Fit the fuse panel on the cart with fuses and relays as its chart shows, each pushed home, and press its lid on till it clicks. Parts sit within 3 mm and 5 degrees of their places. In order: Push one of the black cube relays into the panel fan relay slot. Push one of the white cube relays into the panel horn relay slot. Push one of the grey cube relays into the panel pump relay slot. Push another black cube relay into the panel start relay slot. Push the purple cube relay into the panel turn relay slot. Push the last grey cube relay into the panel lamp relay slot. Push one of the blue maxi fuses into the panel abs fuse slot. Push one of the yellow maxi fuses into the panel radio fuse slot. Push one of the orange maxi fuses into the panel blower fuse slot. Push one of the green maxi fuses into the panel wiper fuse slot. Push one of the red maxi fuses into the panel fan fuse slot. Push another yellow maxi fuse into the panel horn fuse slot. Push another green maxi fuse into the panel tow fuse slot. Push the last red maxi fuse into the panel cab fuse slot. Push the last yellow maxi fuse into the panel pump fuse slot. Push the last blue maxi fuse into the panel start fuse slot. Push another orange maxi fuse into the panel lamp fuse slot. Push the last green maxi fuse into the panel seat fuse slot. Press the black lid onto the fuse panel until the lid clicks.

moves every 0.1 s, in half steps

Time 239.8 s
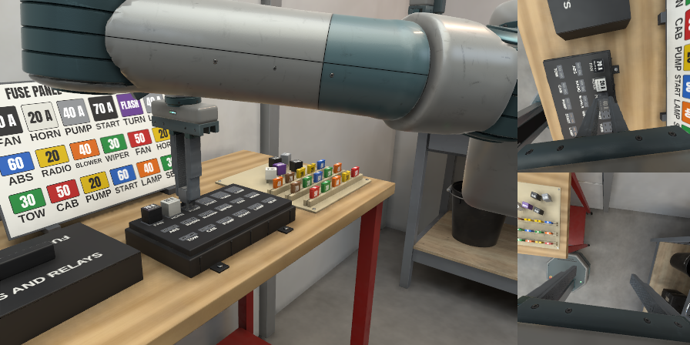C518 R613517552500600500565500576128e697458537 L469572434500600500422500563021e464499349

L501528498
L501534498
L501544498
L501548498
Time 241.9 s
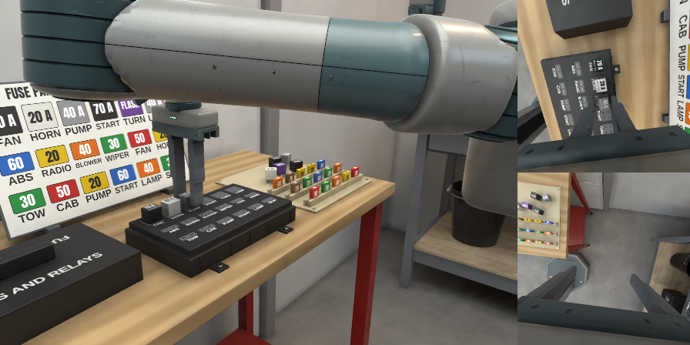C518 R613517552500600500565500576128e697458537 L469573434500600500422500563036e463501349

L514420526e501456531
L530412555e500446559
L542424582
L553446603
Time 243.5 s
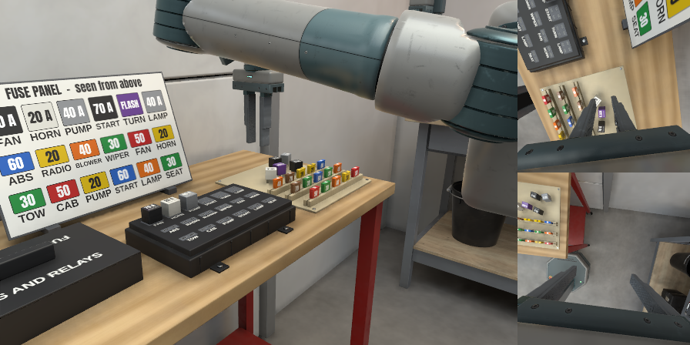C518 R613517552500600500565500576128e697458536 L502563502500600499431501572036e477492421

L553536603502510501500
L546536589
L536536571502506501500
L525534551
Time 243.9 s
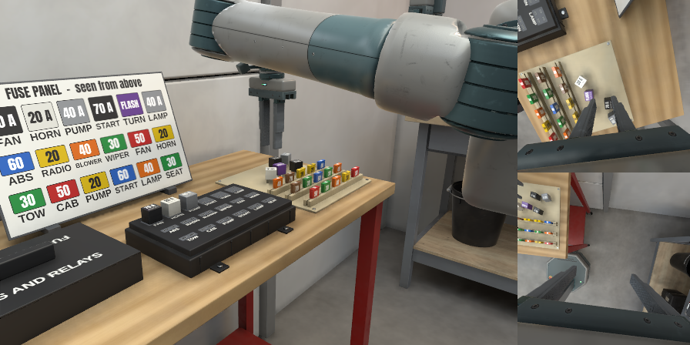C518 R613517553500600500565500576128e697457537 L510569518501600499434501575036e488496436

L515530531
L507522514
hold
hold
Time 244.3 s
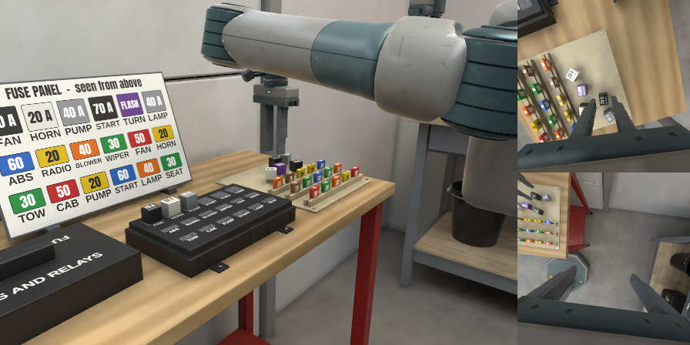C518 R613517552500600500565500576128e697457536 L512573523500600499435501576036e491499440

hold
hold
L502518496502502501500
L503536497
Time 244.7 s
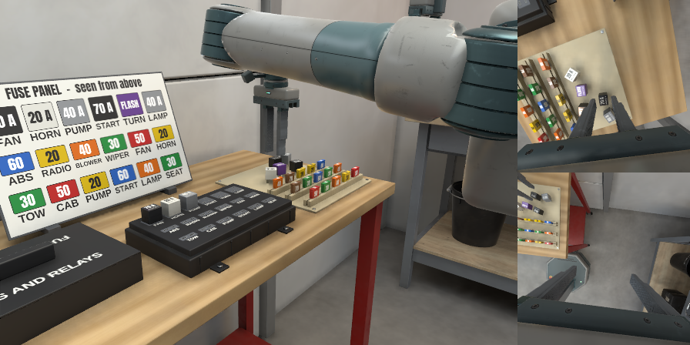C518 R613517552500600500565500576128e697457536 L512575523500600500435500576036e491500440

L503548497
L501540498
L501526498
hold
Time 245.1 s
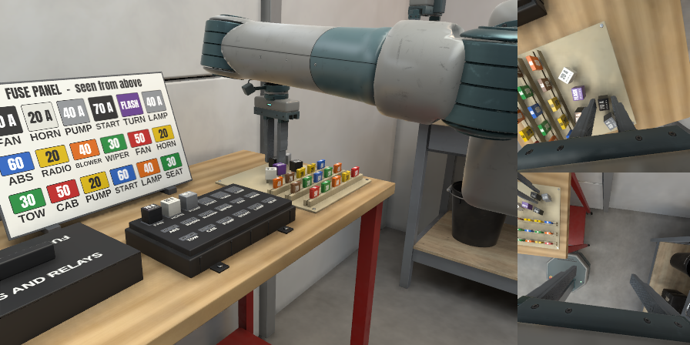C518 R613517552500600500565500576128e697457537 L512582523500600500435500576036e490504441

hold
L501498498500500500464
hold
hold
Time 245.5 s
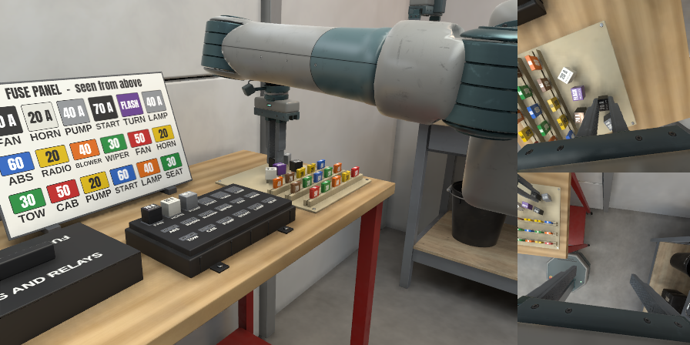C518 R613517552500600500565500576128e697457537 L512582523500600500435500576022e490504441

hold
L500496496
L500482496
L497464492
L486448467
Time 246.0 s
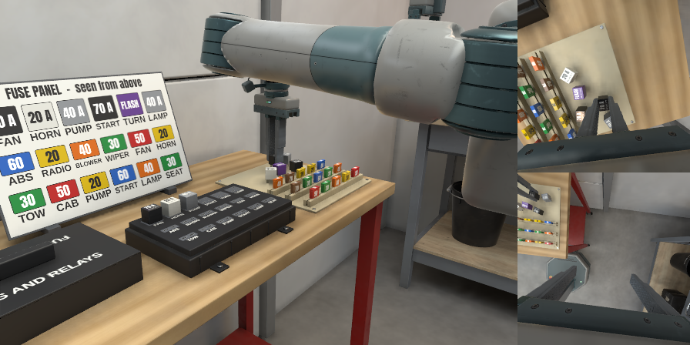C518 R613517552500600500565500576128e697457537 L512579523500600500436500576021e490503440

L472442435
L459450405
L450460387
L447470380
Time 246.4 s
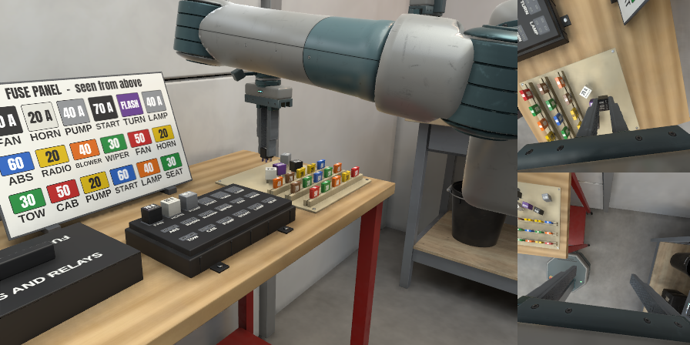C518 R613517552500600500565500576128e697457537 L505571508500600501435499576021e481497428

L445476379498498499500
L446478377498494499500e445480388
L446482377498492499500
L446484377498490499500
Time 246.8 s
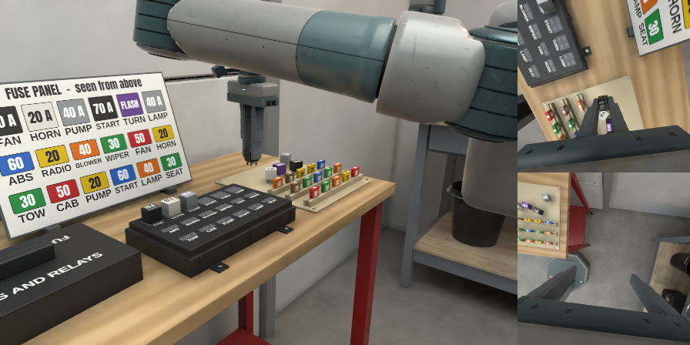C518 R613517552500600500565500576128e697458537 L496568488500600501433499574021e471494409

L446486377498488499500
L444488376498488499500
L444490376498486499500
L446492377498488499500
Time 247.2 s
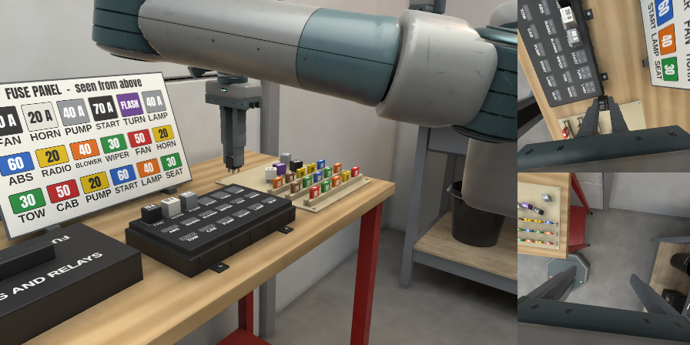C518 R613517552500600500565500576128e697458537 L487566468500600501428499569021e465493388

L448496378498488499500e484502374
L451500386498488499500e491502384
L455504394500490500500
L462512413498492499500
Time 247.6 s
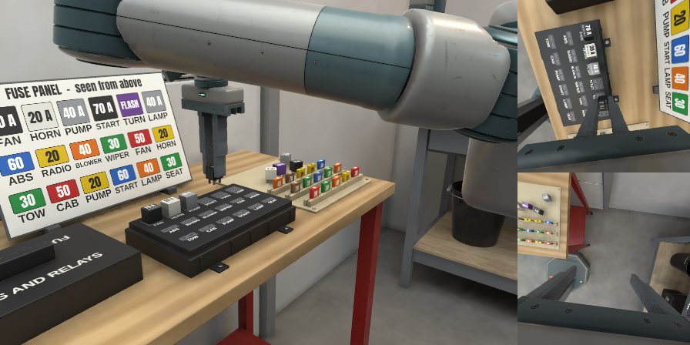C518 R613517552500600500565500576128e697458537 L478566449500600501424500565021e463494367

L469518431500494500500
L481522459
L492522479
L499516493
